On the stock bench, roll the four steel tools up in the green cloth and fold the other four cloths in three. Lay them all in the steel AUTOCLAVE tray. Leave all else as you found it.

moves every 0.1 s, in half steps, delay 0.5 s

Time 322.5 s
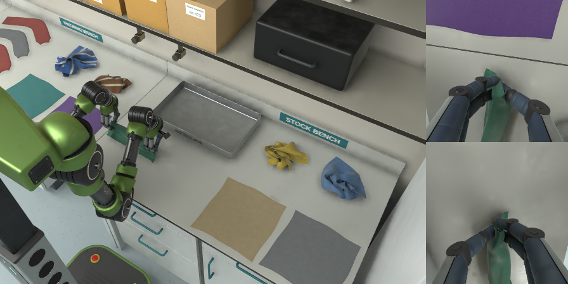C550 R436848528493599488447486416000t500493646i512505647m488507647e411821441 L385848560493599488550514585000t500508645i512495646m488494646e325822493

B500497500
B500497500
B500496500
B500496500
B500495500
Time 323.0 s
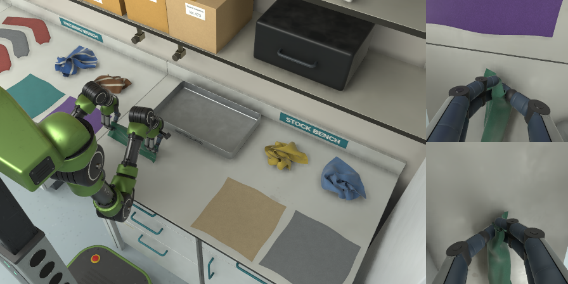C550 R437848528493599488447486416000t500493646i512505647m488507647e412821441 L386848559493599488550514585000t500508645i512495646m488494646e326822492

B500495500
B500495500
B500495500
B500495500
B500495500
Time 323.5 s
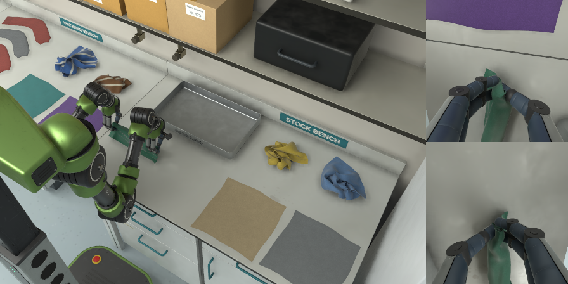C550 R438848527493599488447486416000t500493646i512505647m488507647e413821440 L388848558493599488550514585000t500508645i512495646m488494646e328822491

B500495500
B500494500
B500494500
B500494500
B500495500
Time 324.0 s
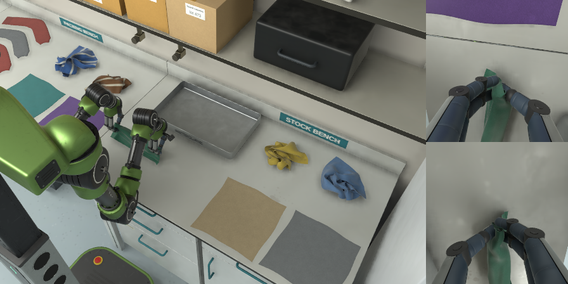C550 R440848525493599488447486416000t500493646i512505647m488507647e416821439 L390848557493599488550514585000t500508645i512495646m488494646e330822490

B500495500
B500494500
B500494500
B500495500
B500495500
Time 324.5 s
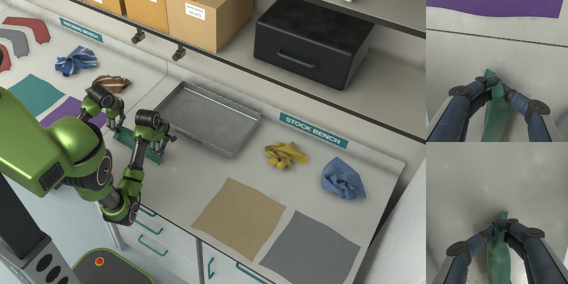C550 R443848524493599488447486416000t500493646i512505647m488507647e418821437 L393848555493599488550514585000t500508645i512495646m488494646e332822489

B500495500
B500495500
B500496500
B500496500
B500496500
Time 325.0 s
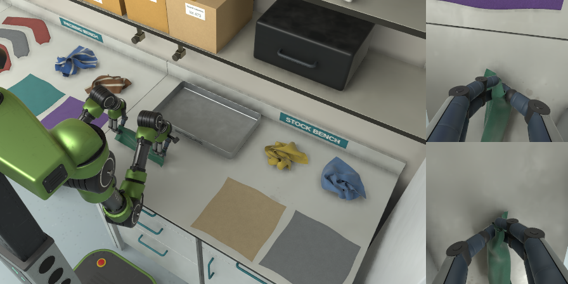C550 R445848522493599488447486416000t500493646i512505647m488507647e421821435 L395848554493599488550514585000t500508645i512495646m488494646e335822487

B500497500
B500497500
hold
B500498500
B500498500
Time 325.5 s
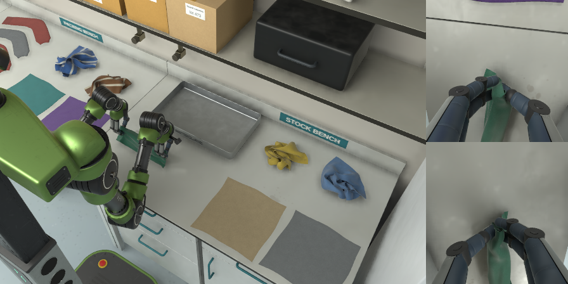C550 R447848521493599488447486416000t500493646i512505647m488507647e423821434 L397848553493599488550514585000t500508645i512495646m488494646e337822485

hold
B500499500
hold
hold
hold
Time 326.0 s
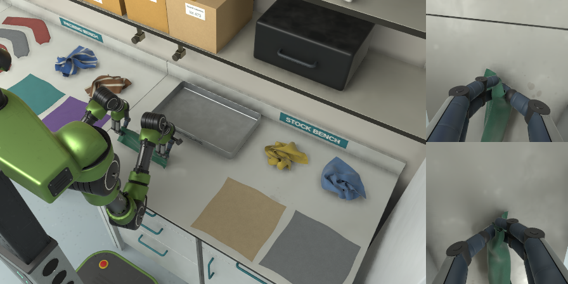C550 R448848520493599488447486416000t500493646i512505647m488507647e424821433 L398848552493599488550514585000t500508645i512495646m488494646e338822485

B500499500
hold
B500498500
B500498500
B500497500
B500497500
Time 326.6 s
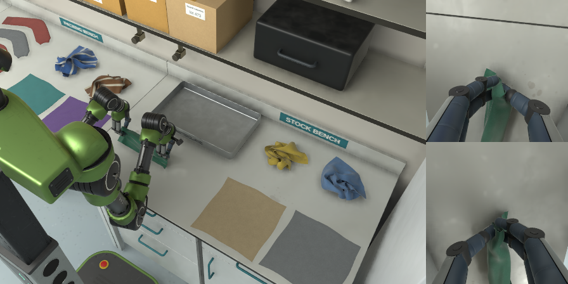C550 R449848520493599488447486416000t500493646i512505647m488507647e424821433 L399848552493599488550514585000t500508645i512495646m488494646e338822485

B500497500
B500497500
B500496500
B500496500
B500496500
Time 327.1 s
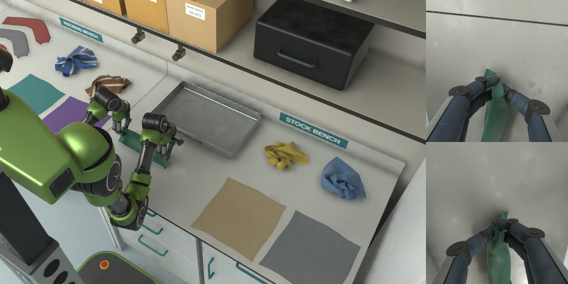C550 R450848519493599488447486416000t500493646i512505647m488507647e425821433 L399848551493599488550514585000t500508645i512495646m488494646e339822484

B500495500
B500495500
B500495500
B500495500
B500494500
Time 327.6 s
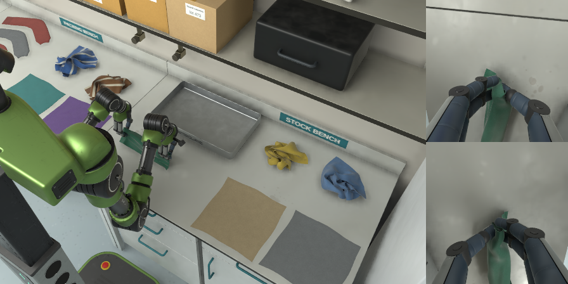C550 R451848518493599488447486416000t500493646i512505647m488507647e426821432 L401848550493599488550514585000t500508645i512495646m488494646e341822483

B500494500
B500495500
B500495500
B500494500
B500494500
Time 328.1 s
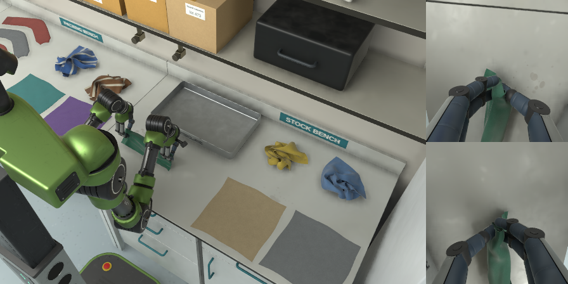C550 R453848517493599488447486416000t500493646i512505647m488507647e429821430 L403848549493599488550514585000t500508645i512495646m488494646e343822482

B500495500
B500495500
B500494500
B500494500
B500495500
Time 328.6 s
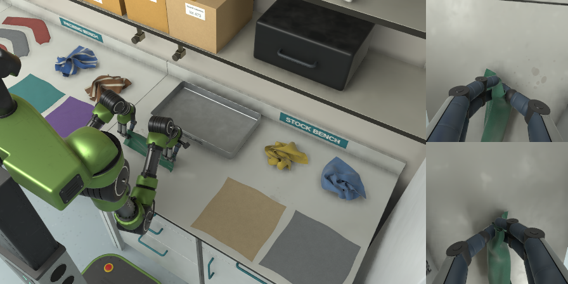C550 R456848515493599488447486416000t500493646i512505647m488507647e431821429 L406848547493599488550514585000t500508645i512495646m488494646e345822480

B500496500
B500496500
B500496500
B500496500
B500496500
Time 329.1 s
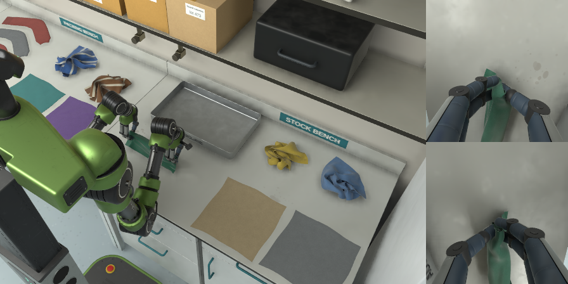C550 R458848514493599488447486416000t500493646i512505647m488507647e434821427 L408848546493599488550514585000t500508645i512495646m488494646e348822479

B500496500
B500497500
B500498500
B500498500
hold
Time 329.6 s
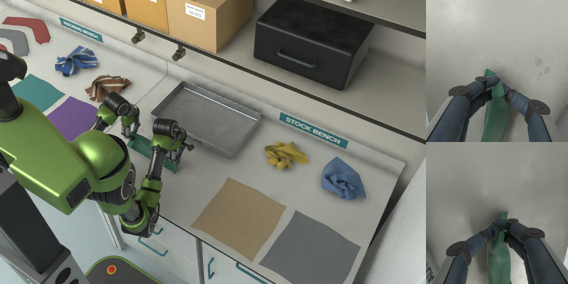C550 R460848513493599488447486416000t500493646i512505647m488507647e435821426 L410848544493599488550514585000t500508645i512495646m488494646e350822477

B500499500
B500499500
hold
hold
hold
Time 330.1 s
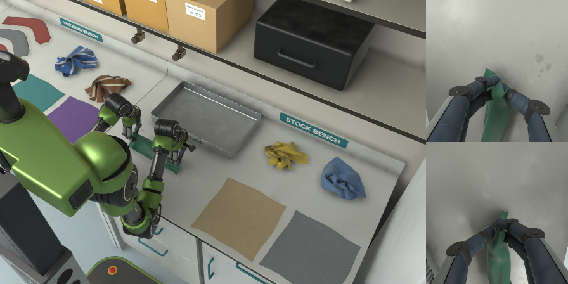C550 R462848512493599488447486416000t500493646i512505647m488507647e437821425 L411848544493599488550514585000t500508645i512495646m488494646e351822477

B500499500
hold
B500498500
B500498500
B500497500
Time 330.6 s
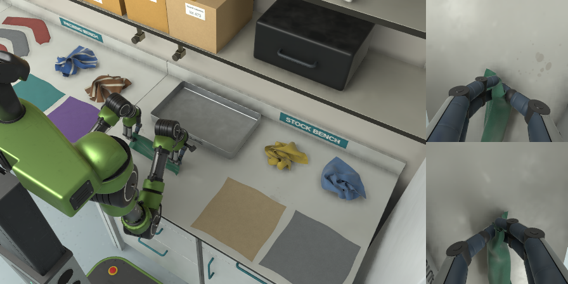C550 R462848512493599488447486416000t500493646i512505647m488507647e437821425 L412848543493599488550514585000t500508645i512495646m488494646e351822476

B500497500
B500496500
B500496500
B500496500
B500496500
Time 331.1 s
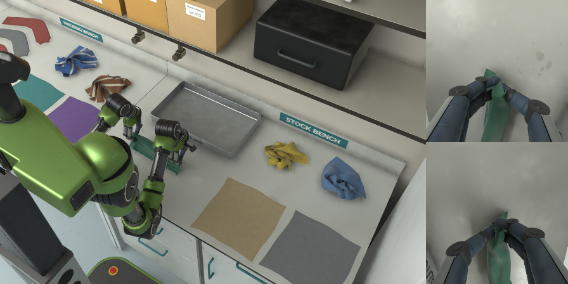C550 R462848511493599488447486416000t500493646i512505647m488507647e438821424 L412848543493599488550514585000t500508645i512495646m488494646e352822476

B500496500
B500495500
B500495500
B500495500
B500495500
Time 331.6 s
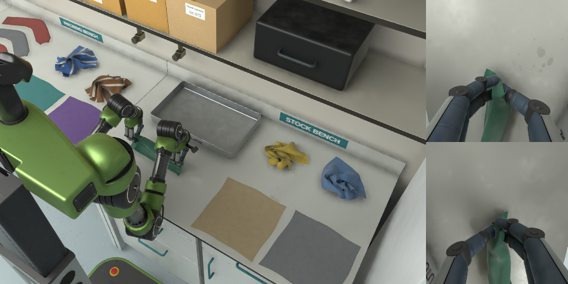C550 R464848510493599488447486416000t500493646i512505647m488507647e439821423 L414848542493599488550514585000t500508645i512495646m488494646e354822475

B500494500
B500494500
B500495500
B500495500
B500494500
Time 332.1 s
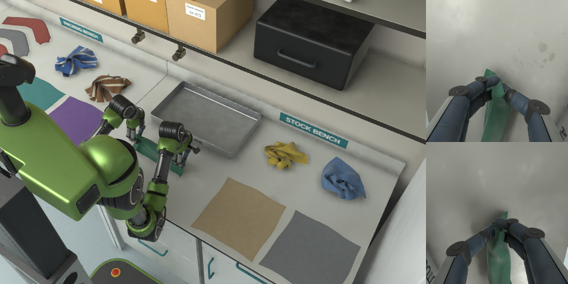C550 R466848509493599488447486416000t500493646i512505647m488507647e441821422 L416848541493599488550514585000t500508645i512495646m488494646e356822474

B500494500
B500495500
B500495500
B500494500
B500495500
